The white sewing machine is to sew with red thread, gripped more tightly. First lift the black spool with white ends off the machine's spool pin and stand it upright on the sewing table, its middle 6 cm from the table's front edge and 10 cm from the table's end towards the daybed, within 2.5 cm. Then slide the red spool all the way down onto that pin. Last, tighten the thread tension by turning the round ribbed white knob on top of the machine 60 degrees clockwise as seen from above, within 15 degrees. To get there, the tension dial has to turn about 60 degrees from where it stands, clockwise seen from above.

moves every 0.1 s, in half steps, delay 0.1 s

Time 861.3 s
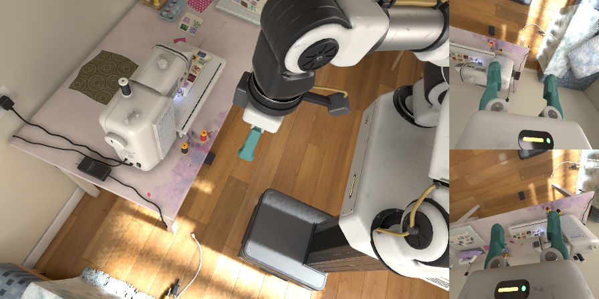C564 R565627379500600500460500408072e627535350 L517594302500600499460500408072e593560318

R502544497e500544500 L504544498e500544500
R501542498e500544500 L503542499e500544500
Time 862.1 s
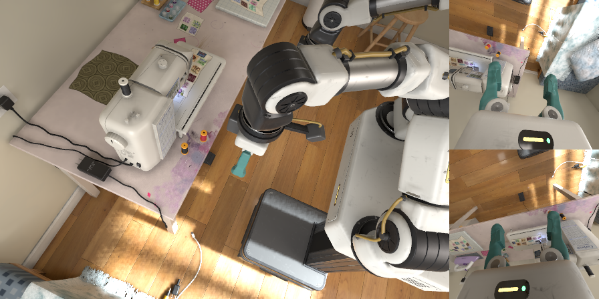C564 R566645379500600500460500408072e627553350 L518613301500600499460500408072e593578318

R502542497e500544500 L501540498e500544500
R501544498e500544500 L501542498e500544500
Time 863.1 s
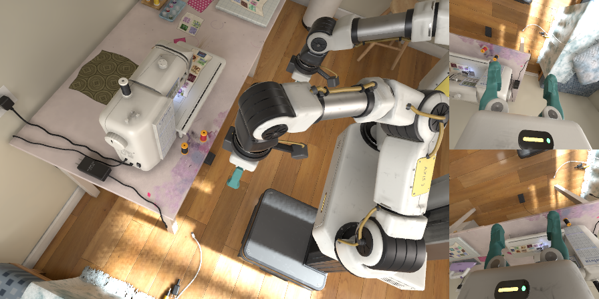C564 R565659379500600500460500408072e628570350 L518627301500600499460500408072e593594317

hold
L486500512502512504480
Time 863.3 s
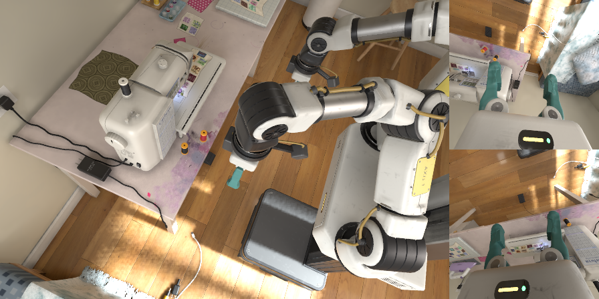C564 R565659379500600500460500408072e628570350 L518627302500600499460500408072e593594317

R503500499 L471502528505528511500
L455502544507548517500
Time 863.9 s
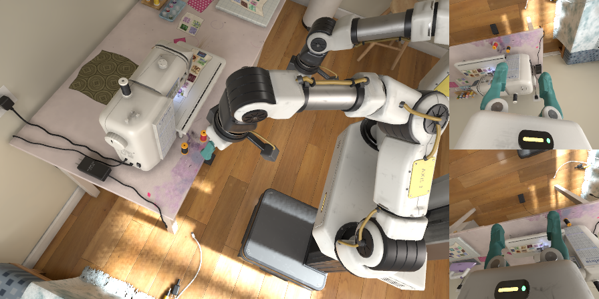C564 R566660379500600500460500408072e628570350 L501628317480597511414488451052e590591315

L452500547498578538500
L454500546494576540500
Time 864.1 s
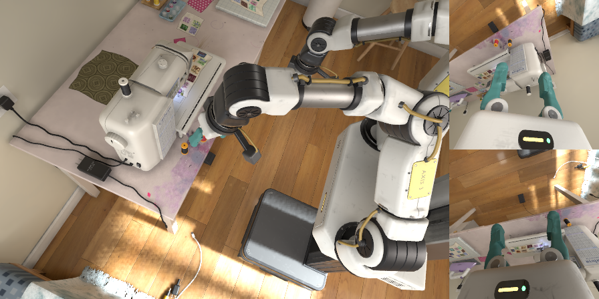C564 R566659379500600500460500408072e628570350 L498628320474595515407479469052e590590313

L455498544492576543500
L455498544488574545500
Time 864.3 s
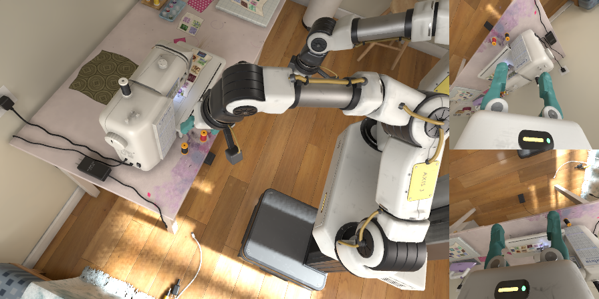C564 R566660379500600500460500408072e628570350 L493628325465592520406465495052e589589312

L456498542484572547500
L457498541480570550500
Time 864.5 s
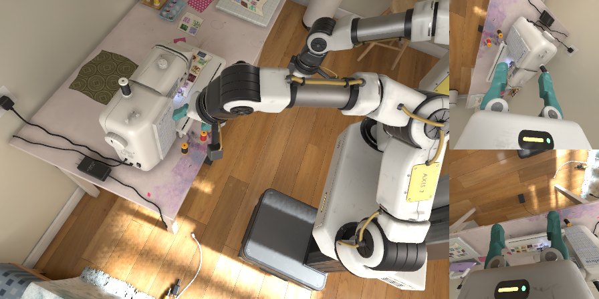C564 R566660379500600500460500408072e628570350 L487629331455585527418449526052e589588312

L457498541477568550500
L457498541475564551500
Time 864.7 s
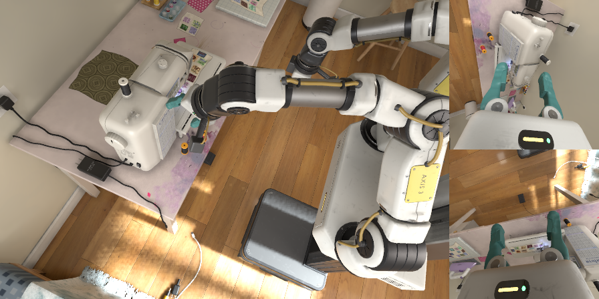C564 R566660379500600500460500408072e628570350 L483629335448580531436440548052e588587311

L457498541472562554500
L457498541471560555500
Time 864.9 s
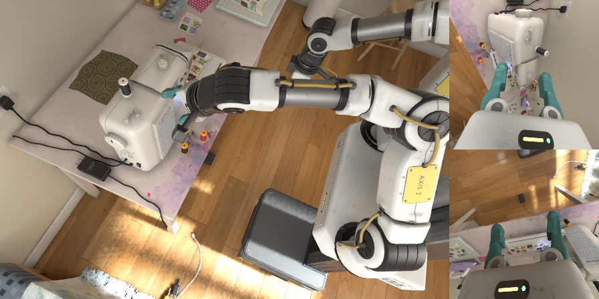C564 R565660379500600500460500408072e628570350 L478629340441573536460436566052e587587310

L457498541467558558500
L456500542466554559500
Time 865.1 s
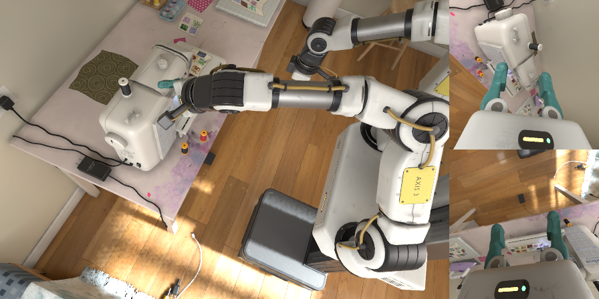C564 R566660379500600500460500408072e628570350 L475629343437567539480438575052e584587309

L455502544463552560500
L452508545462548561500
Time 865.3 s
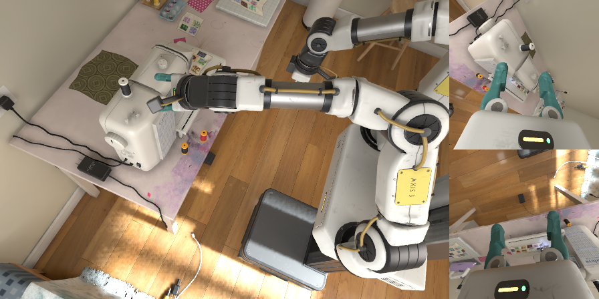C564 R566660379500600500460500408072e628570350 L468629349431557544513450585052e581587309

L449514545460544565500
L445524547459540566500
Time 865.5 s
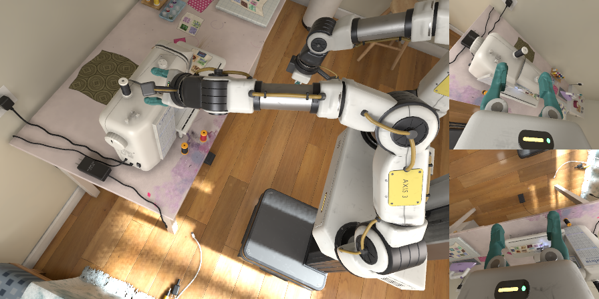C564 R566660379500600500460500408072e628570350 L464631353427550547531462587052e577589308

L441534547459536562500
L441548547467526548500
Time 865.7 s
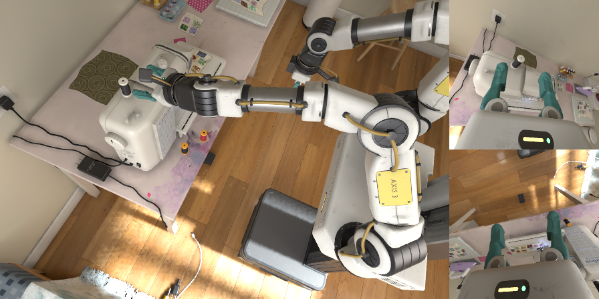C564 R566659379500600500460500408072e628570350 L458634358424541550548483586052e571594311

L444554542479516534500
L458548532489508519500
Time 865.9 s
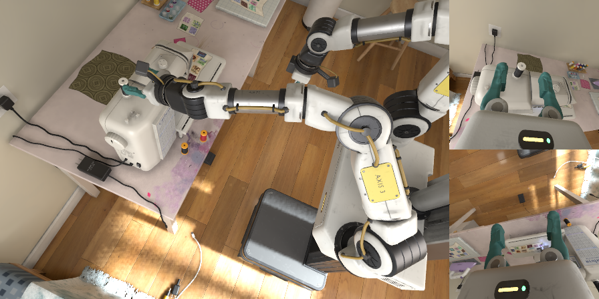C564 R565660379500600500460500408072e628570350 L452640362422536552554497584052e567603315

L473534518
L488518506
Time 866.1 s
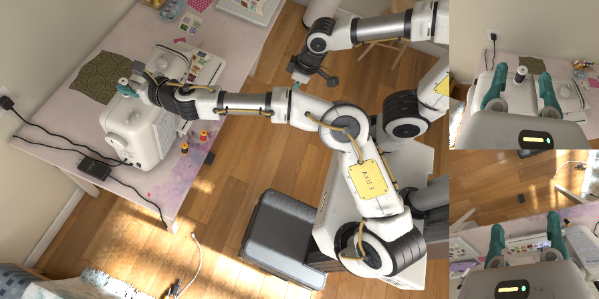C564 R565660379500600500460500408072e628570350 L449645365422535552556500583052e564608317

R502498497
hold
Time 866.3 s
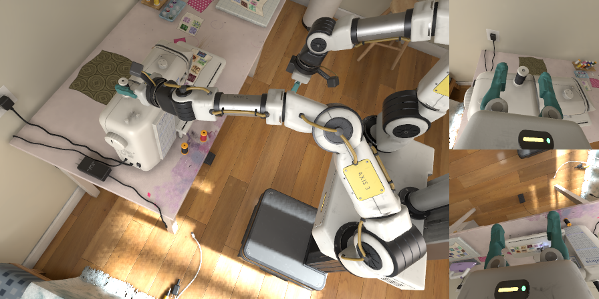C564 R566660379500600500460500408072e628570350 L449645365422534552556500583052e563609317

hold
hold
hold
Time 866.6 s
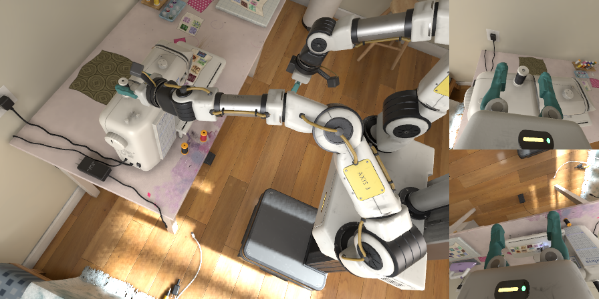C564 R565660379500600500460500408072e628570350 L449645365422534552556500583052e563609317

hold
L503496495
hold
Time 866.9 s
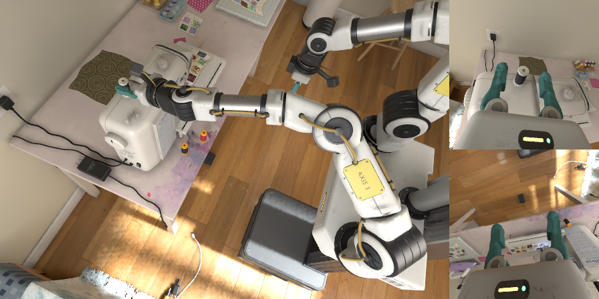C564 R565660379500600500460500408072e628570350 L449645365422534552556500583052e563609317

hold
hold
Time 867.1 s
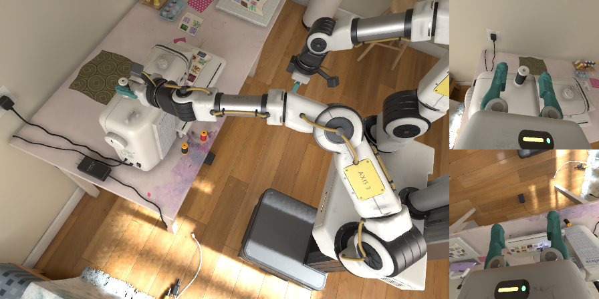C564 R565660379500600500460500408072e628570350 L449645365422534552556500583052e563609317

L495510504
L487522508
L480534515
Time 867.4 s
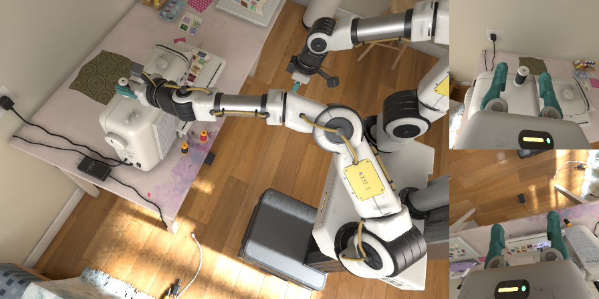C564 R566660379500600500460500408072e628570350 L448646365422534552556500583052e561611317

L477540518
L481536516
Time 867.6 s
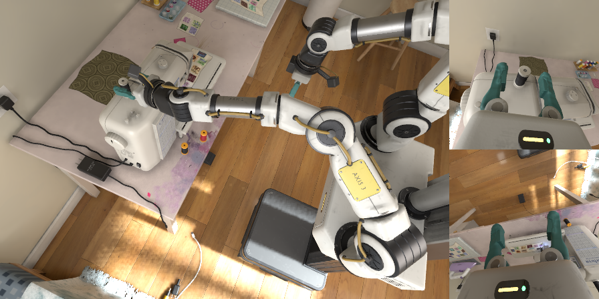C564 R565660379500600500460500408072e628570350 L445650367422535552556500583052e558615317

L485526511
L490518508502502501500
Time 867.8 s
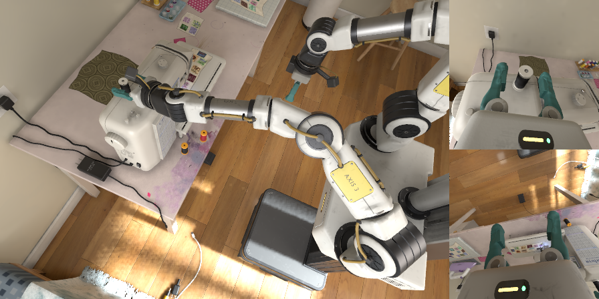C564 R565660379500600500460500408072e628570350 L443654369422535552556500583052e556619316

L492514504
hold
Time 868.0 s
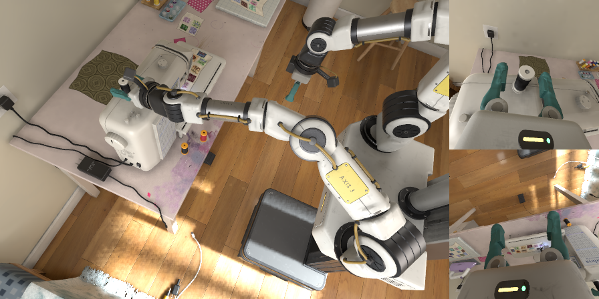C564 R565660379500600500460500408072e628570350 L442656370422534553556500583052e554621316

L500500500500500500500
hold
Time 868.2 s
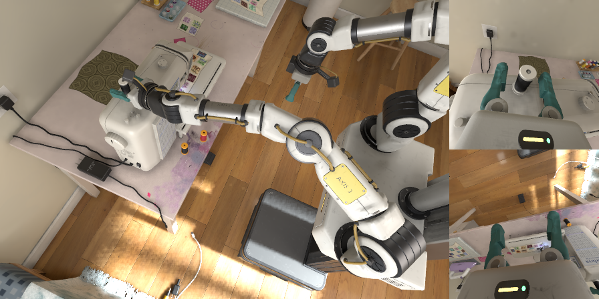C564 R565660379500600500460500408072e628570350 L442657370422534553556500583052e554621316

L504498498500500500467
hold
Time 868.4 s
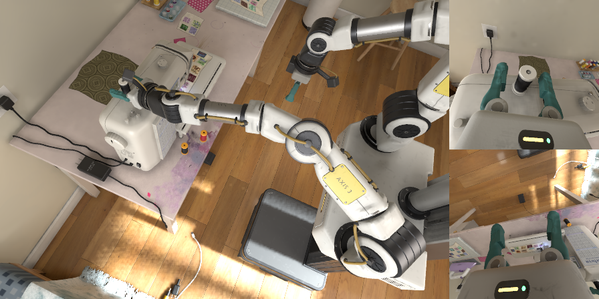C564 R565660379500600500460500408072e628570350 L442657370422534553556500583052e554621316

hold
hold
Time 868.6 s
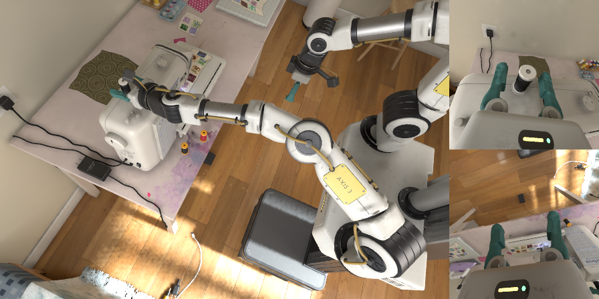C564 R565660379500600500460500408072e628570350 L442657370422534553556500583052e554621316

hold
hold
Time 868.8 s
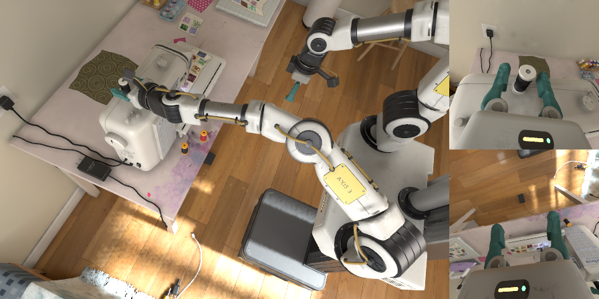C564 R565660379500600500460500408072e628570350 L442657370422534553556500583021e554621316

L502496497
L502484497
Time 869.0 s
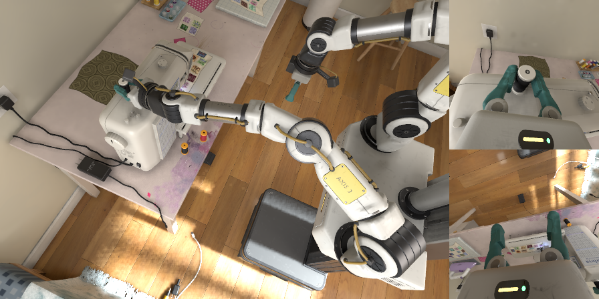C564 R565660379500600500460500408072e628570350 L442657370422534553556500583021e554621316

L502468497
L502456497
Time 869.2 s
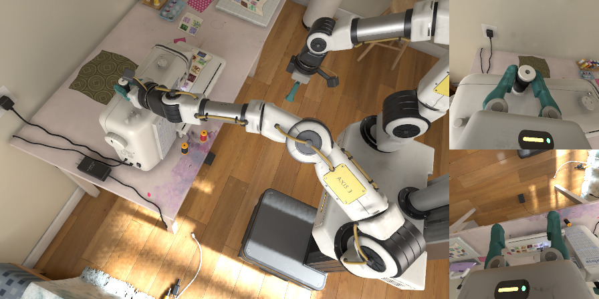C564 R565660379500600500460500408072e628570350 L442654370422534553556500583021e554620315

L502448497
L502446497
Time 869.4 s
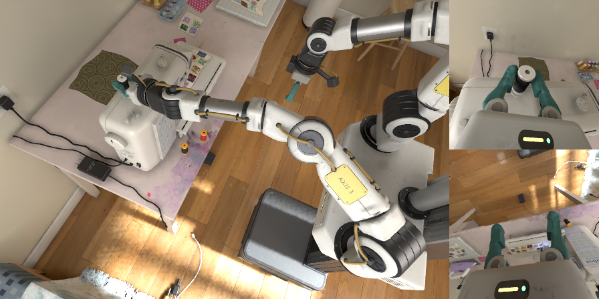C564 R565660379500600500460500408072e628570350 L442651370422534553556500583021e554617314

L502448497
L502456497
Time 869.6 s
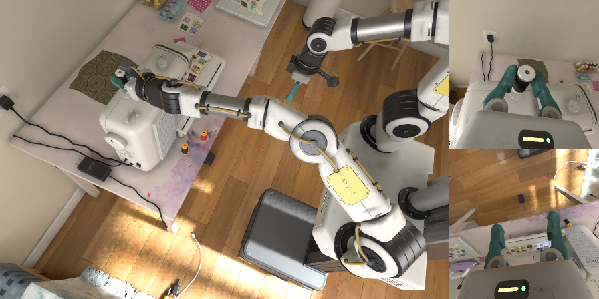C564 R565660379500600500460500408072e628570350 L442645370422534553556500583021e554615314

L502466497
L502480497
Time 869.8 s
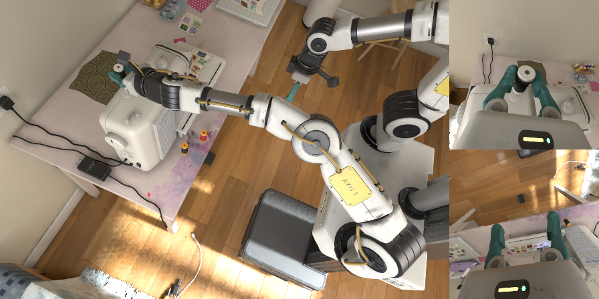C564 R565660379500600500460500408072e628570350 L442641370422534553556500583020e554614313

hold
L503498499
